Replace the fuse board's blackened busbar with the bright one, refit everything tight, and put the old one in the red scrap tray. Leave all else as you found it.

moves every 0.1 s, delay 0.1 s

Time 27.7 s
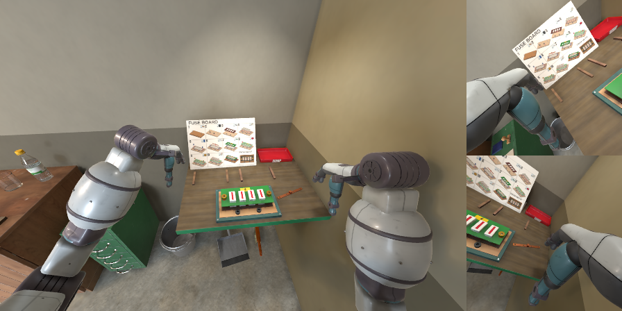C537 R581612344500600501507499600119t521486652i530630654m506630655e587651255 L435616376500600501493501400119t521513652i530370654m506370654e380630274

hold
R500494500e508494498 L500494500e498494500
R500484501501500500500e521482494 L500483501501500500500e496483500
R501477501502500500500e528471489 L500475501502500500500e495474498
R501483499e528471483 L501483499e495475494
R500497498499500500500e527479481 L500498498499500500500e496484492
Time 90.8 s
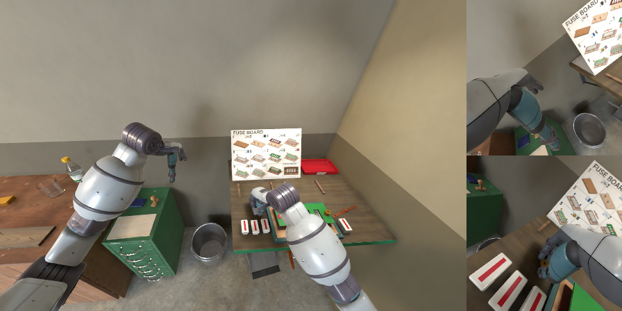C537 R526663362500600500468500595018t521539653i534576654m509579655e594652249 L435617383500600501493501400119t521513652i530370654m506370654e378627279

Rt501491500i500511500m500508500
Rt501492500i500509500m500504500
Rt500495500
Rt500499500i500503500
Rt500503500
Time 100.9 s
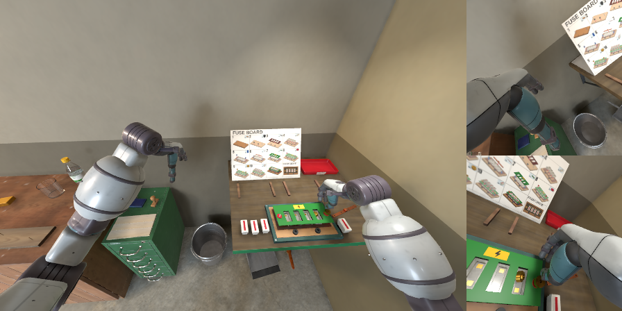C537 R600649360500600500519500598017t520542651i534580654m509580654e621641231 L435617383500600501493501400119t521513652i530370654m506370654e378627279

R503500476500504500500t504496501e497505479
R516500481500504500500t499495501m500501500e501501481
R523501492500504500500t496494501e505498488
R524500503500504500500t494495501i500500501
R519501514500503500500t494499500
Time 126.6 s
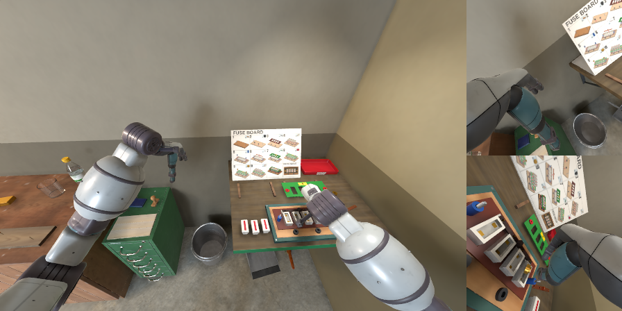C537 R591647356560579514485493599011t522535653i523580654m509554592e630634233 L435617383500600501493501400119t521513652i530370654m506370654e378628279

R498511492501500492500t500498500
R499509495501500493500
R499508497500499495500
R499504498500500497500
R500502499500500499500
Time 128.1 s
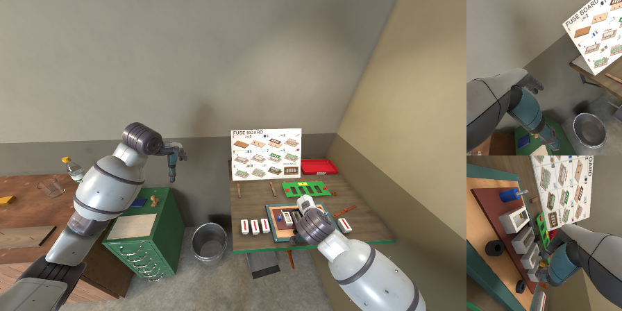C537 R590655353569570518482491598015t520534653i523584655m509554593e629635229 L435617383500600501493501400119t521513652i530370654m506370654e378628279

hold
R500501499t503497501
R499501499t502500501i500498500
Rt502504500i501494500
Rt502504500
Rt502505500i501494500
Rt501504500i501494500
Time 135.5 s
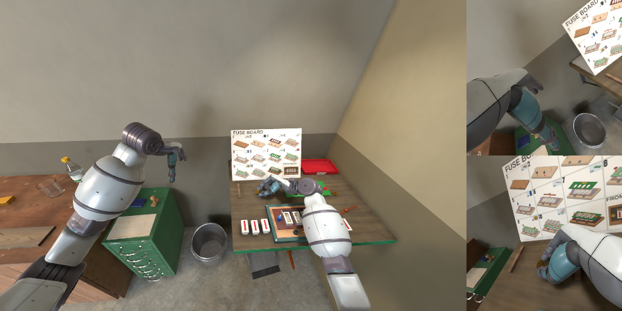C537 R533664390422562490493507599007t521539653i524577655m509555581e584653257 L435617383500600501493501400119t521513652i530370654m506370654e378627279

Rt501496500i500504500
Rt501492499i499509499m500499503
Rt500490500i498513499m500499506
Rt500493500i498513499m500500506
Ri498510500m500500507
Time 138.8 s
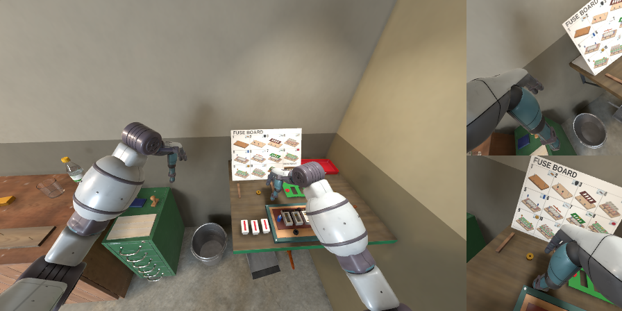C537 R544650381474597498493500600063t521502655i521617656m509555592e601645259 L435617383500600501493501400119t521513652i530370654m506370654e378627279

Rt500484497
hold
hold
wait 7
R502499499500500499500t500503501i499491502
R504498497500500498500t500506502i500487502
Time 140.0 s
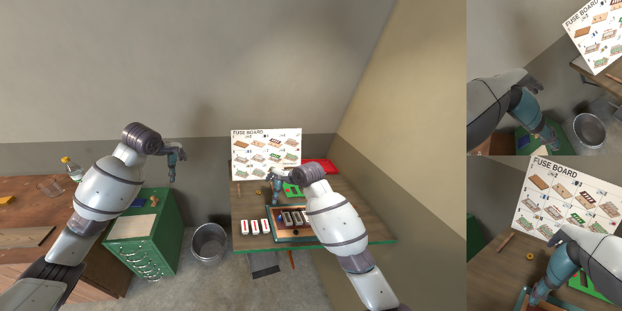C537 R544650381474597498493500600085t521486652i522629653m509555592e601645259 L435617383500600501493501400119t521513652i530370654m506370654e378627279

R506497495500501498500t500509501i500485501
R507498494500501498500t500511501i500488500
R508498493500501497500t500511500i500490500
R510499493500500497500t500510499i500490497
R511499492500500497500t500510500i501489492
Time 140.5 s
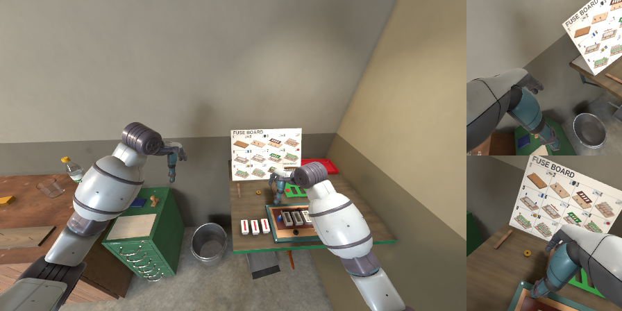C537 R548649378479598499494500600060t522501654i522608655m509555592e604645257 L435617383500600501493501400119t521513652i530370654m506370654e378627279

R513499490500501497500t500510499i502489486
R513499490500501497500t500509496i502491484
R513500490500501497500t501511488i502491489
R513500490500501497500t502511482i502491494
R514501489500500497500t502509484i502490498
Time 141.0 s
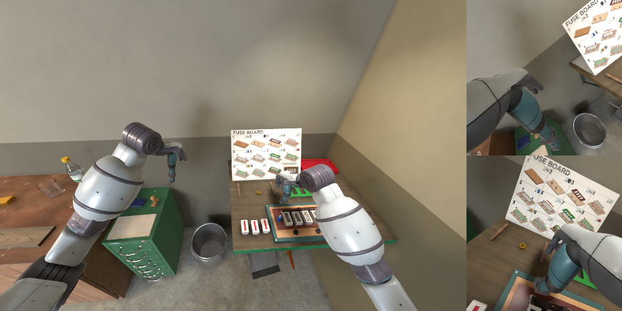C537 R554648374484599499496500600035t523517646i524591636m509555592e609644252 L435617383500600501493501400119t521513652i530370654m506370654e378627279

R514501490500500497500t501508491i501494500
R514501490500501497500t500509497i500495500
R513501490500501497500t500509499i500496500
R513501490t500507499
R513502490500501497500t500502500
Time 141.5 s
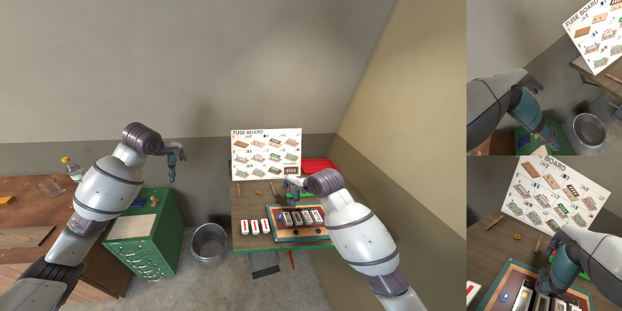C537 R562649368489599500497500600016t524531634i526581635m509555592e615642246 L435617383500600501493501400119t521513652i530370654m506370654e378627279

R513503489500501497500t500501500
R513503490500501497500t500502500
R513503490500500497500
R512504491499500497500i500498499
R512505491499501497500i500500501
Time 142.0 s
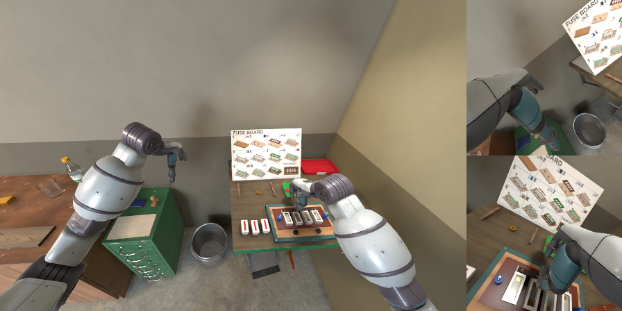C537 R569651363494600500498500600012t524535633i526580635m509555592e619641240 L435617383500600501493501400119t521513652i530370654m506370654e378627279

R511505492500501497500i500499500
R509507493500501497500t500504499i500497499m500500498
R507507495t501500500i500500499m500500501
R505508496500500498500t500501500i500501500
R503509497
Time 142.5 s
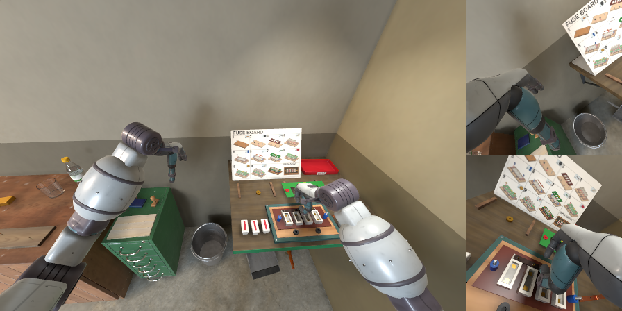C537 R574654360498600500499500600009t524537633i526578634m509555592e622640235 L435617383500600501493501400119t521513652i530370654m506370654e378627279

R501509498500500499500
R500507500
R500506500
R500506500
R500505500
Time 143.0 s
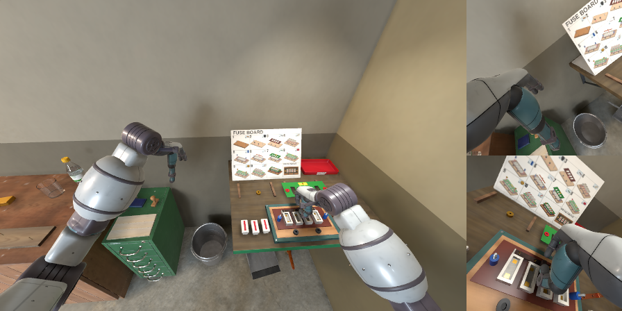C537 R575658359500600500499500600010t524537633i526579635m509555593e621641233 L435617383500600501493501400119t521513652i530370654m506370654e378627279

R500503500
hold
hold
hold
R500502501
R501504501t500501500i500499500
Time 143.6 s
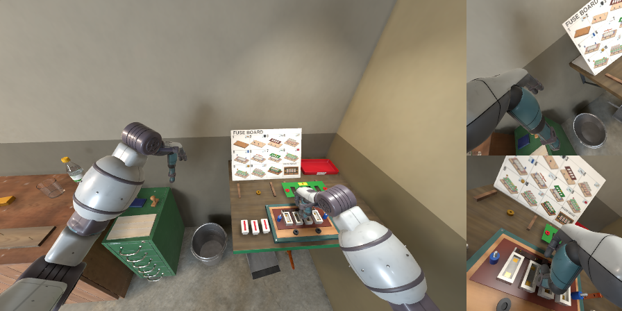C537 R575659359500600500499500600010t524537633i526579635m509555593e621641233 L435617383500600501493501400119t521513652i530370654m506370654e378627279

R501503501500501500500t500504500i500496500
hold
R500502500i501496501
Rt500502501i501496500
Ri501495500
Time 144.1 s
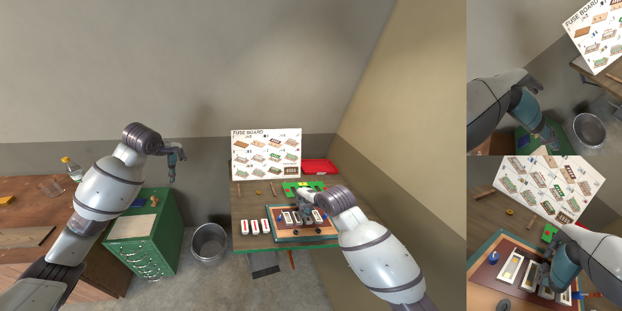C537 R575659359500600500500500600004t524541632i527575635m509555593e621641233 L435617383500600501493501400119t521513652i530370654m506370654e378627279

Rt500502501i500495500
Rt500503501i500498500
Rt500499500i500499499m500500499
Rt500501499i500497498m500499496
Rt500502499
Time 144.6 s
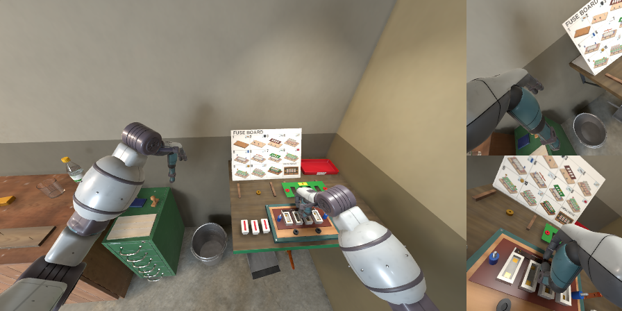C537 R575659359500600500500500600001t524542632i527571635m509555592e621641233 L435617383500600501493501400119t521513652i530370654m506370654e378627279

R500498500t501503499i501496498m500499496
R500494500m500500496
R500490500t500504499m500500496
R500488500m500500496
R500492500m500500496
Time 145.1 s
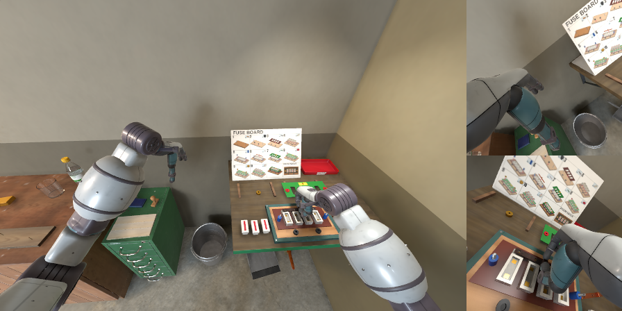C537 R575656359500600500500500600000t524542632i527571635m509554586e622640234 L435617383500600501493501400119t521513652i530370654m506370654e378627279

hold
Ri500496498m500500496
hold
R501498501
R510493504500501500500m500501498
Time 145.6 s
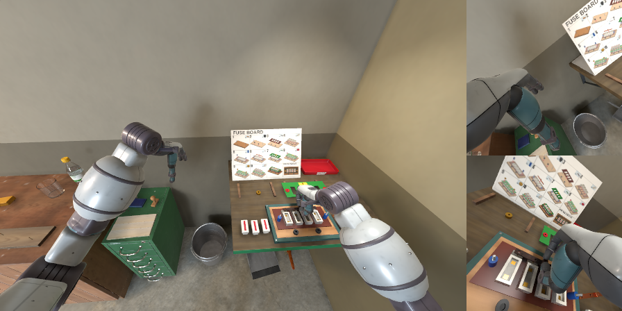C537 R575655359500600500500500600000t524542632i527571635m509554581e622640235 L435617383500600501493501400119t521513652i530370654m506370654e378627279

R521488509501502500500
R534488515501502500500
R543490519501503500500
R547492523501503500500
R546494526501503500500
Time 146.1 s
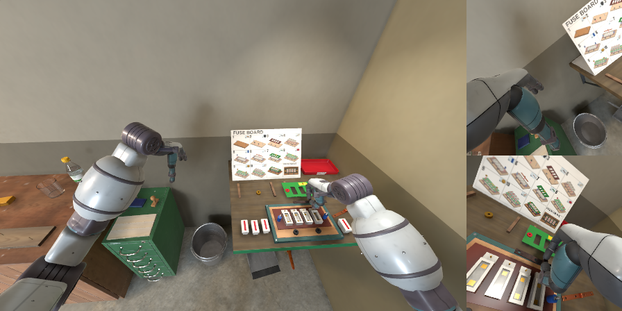C537 R593650368500600501505499600000t524542632i527571635m509555579e627635238 L435617383500600501493501400119t521513652i530370654m506370654e378627279

R544495528501503499500
R543495531501503499500
R541496534502503500500
R539497536502503500500
R535498538502503499500
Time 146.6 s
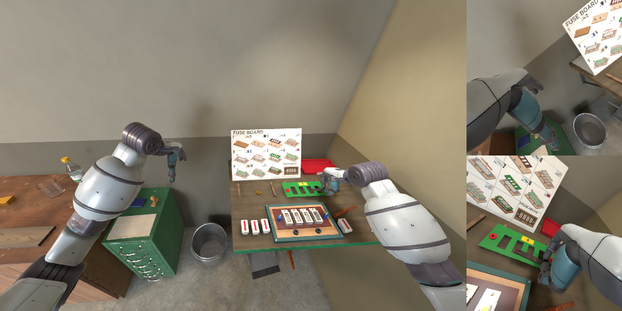C537 R614648385499600503509497600000t524542632i527571635m509555579e630629249 L435617383500600501493501400119t521513652i530370654m506370654e378627279

R532498540
R529499543502503499500
R526499546502503499500
R521500548502503499500
R518499549502503499500
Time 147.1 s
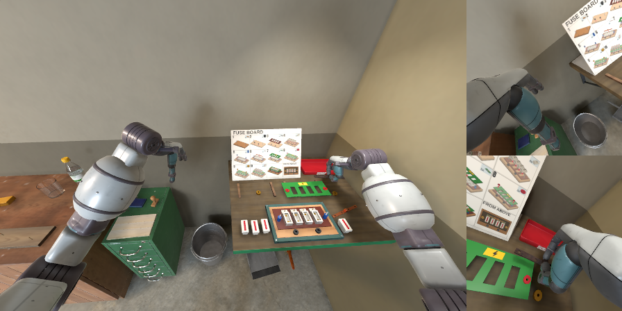C537 R629647408500600504514496599000t524542632i527571635m509555579e626623268 L435617383500600501493501400119t521513652i530370654m506370654e378627279

R513500551502503499500
R510501552502503499500
R506502552502504499500
R503504551502504499500
R500514543502503499500
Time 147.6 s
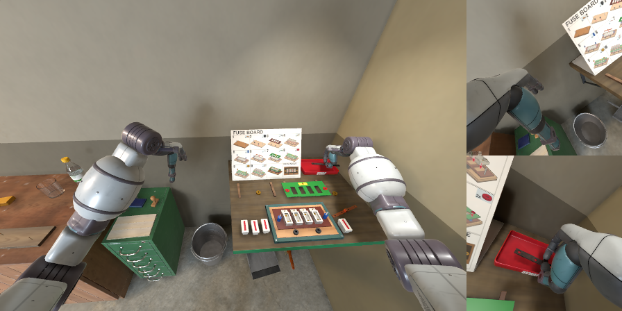C537 R633648434500600506520494598000t524542632i527571635m509555579e615612293 L435617383500600501493501400119t521513652i530370654m506370654e378627279

R498525531502503499500
R498535516
R499535506
R500529500
R500521499
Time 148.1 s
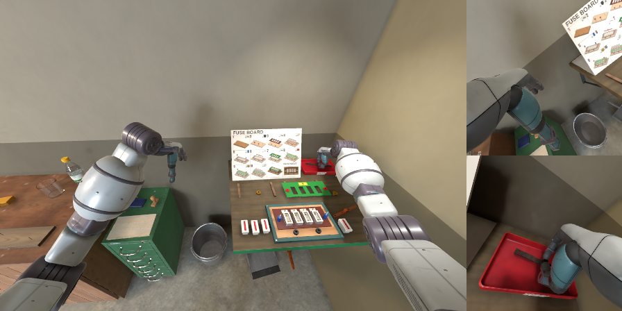C537 R633663443500600507522493597000t524542632i527571635m509555579e607609301 L435617382500600501493501400119t521513652i530370654m506370654e378627279

R499511500501500499500
hold
hold
hold
hold
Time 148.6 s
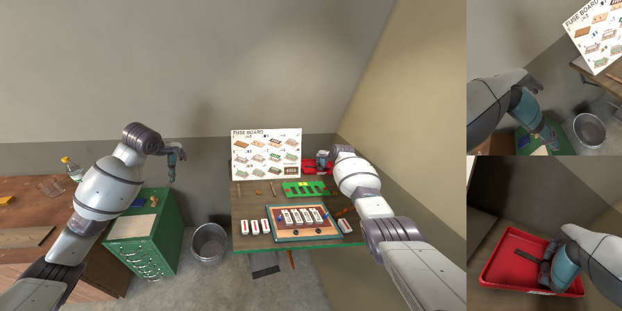C537 R633666443501600508522492597000t524543632i527571635m509555579e607610301 L435617383500600501493501400119t521513652i530370654m506370654e378627279

hold
R500501500t500502500i500498499
Rt500499500i500499500
Ri500501500
Rt500499500
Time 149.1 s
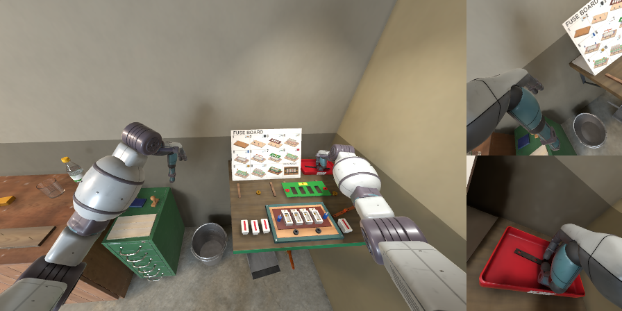C537 R633666443501600508522492597001t524542632i527572636m509555579e607610301 L435617383500600501493501400119t521513652i530370654m506370654e378627279

Rt500499500i500501500
Rt500498500i500501500
Rt500496500i499503500
Ri499504499
Rt500499500m500500502
Rt500501501i500502500m500499507
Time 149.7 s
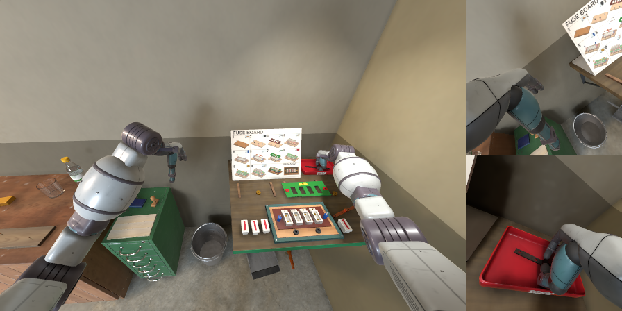C537 R633666443501600508522492597007t524538632i527576635m509555579e607610301 L435617383500600501493501400119t521513652i530370654m506370654e378627279

Rm500500507
Rm500500508
Rm499500507
Rm499500506
hold
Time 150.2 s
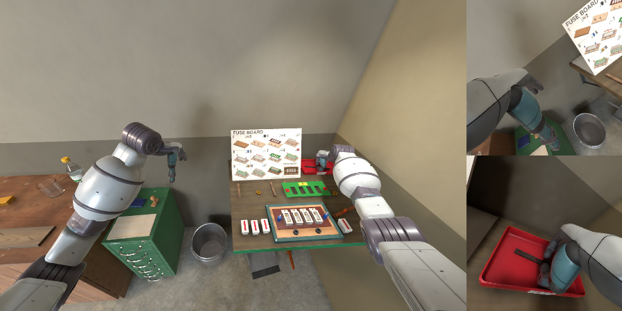C537 R633666443501600508522492597006t524539633i527577635m509554590e607610301 L435617383500600501493501400119t521513652i530370654m506370654e378627279

Rm500500502
R500499500
R500492500t500498500i499503500
R500480500
R500470497500499500500
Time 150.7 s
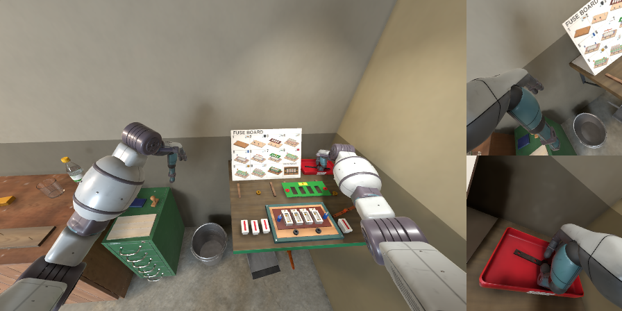C537 R633663443501600508522492597008t524538633i526579635m508554593e607610301 L435617382500600501493501400119t521513652i530370654m506370654e378627279

R500466491499497500500
R500474478499494500500
R500488463499491500500
R501501450498490501500
R501503446498490501500
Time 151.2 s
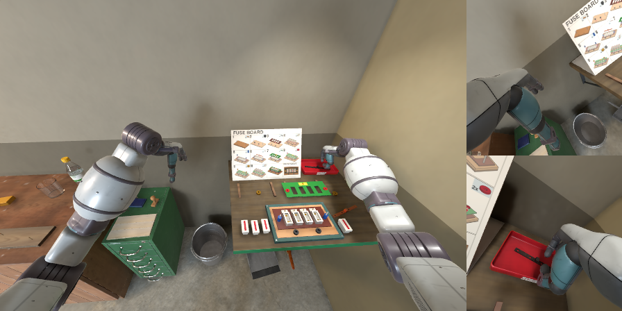C537 R633653429501600507511493599009t524537633i526580635m508554593e618616287 L435617382500600501493501400119t521513652i530370654m506370654e378628279

R501502446498491501500
R500503446497491501500
R500504447497491501500
R500504447498491501500
R501505446498491501500
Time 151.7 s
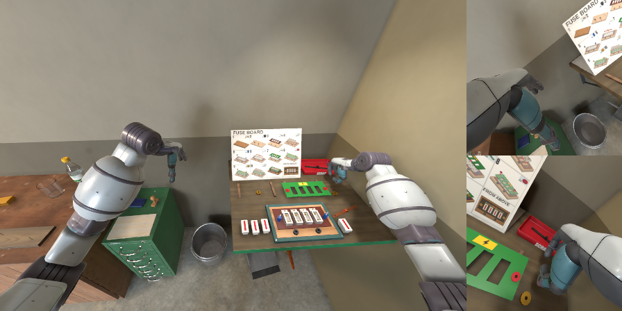C537 R634654401501600505495495600009t524537633i526580635m508554593e631623261 L435617383500600501493501400119t521513652i530370654m506370654e378627279

R501505446497491501500
R501506446497491501500
R500507447498491501500
R500509450498491501500
R501511455497491501500
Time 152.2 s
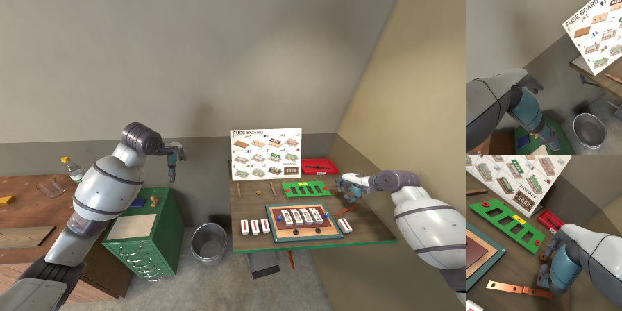C537 R635657374501600503480498598009t524537633i526580635m508554593e641622236 L435617383500600501493501400119t521513652i530370654m506370654e378627279

R501514465497492501500
R501516479498494501500
R500514490499496501500
hold
hold
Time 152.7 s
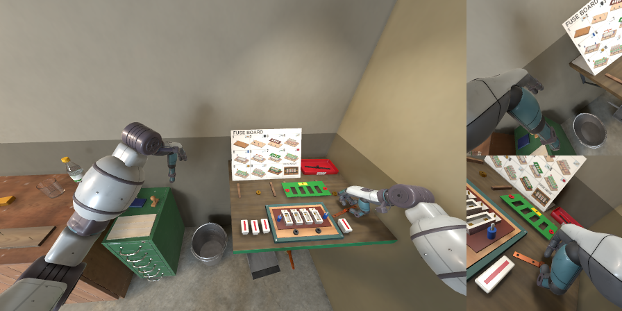C537 R635663363500600501470499596009t524537633i526580635m508554593e643621226 L435617382500600501493501400119t521513652i530370654m506370654e378627279

hold
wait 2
R501507501
R501512502
R500514501
R500510500
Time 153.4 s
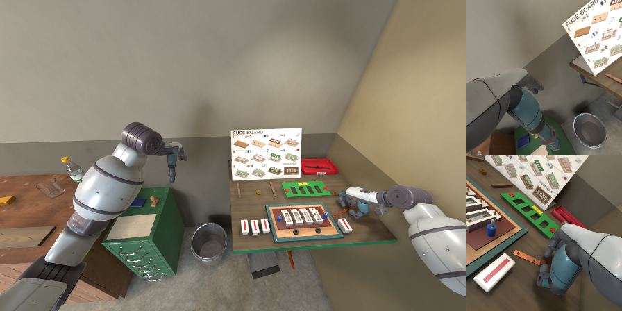C537 R635666364500600500470500596009t524537633i526580635m508554593e642622227 L435617382500600501493501400119t521513652i530370654m506370654e378627279

R500506500
R500502500
hold
Rt500503500i500498500
Rt501506500i501495500
hold
